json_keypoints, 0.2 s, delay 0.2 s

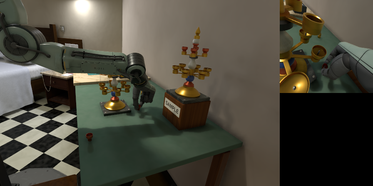R 558 195 27, -13 11 -98, 65 76 0, 6, tips 19 39 148, 21 75 150, 8 52 86, -14 48 76. Base. Camera 493 -496 366, 9 93 -37, 100 -8 5
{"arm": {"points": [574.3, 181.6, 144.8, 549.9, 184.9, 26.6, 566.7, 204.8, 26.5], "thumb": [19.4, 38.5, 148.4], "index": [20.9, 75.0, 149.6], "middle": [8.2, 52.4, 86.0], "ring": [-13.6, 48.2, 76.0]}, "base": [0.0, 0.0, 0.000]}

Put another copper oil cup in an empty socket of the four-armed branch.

{"arm": {"points": [570.6, 178.3, 190.9, 548.1, 183.9, 72.7, 561.1, 199.2, 72.7], "thumb": [20.3, 47.7, 146.1], "index": [21.8, 65.9, 147.2], "middle": [8.3, 52.5, 79.5], "ring": [-13.6, 49.2, 71.4]}}
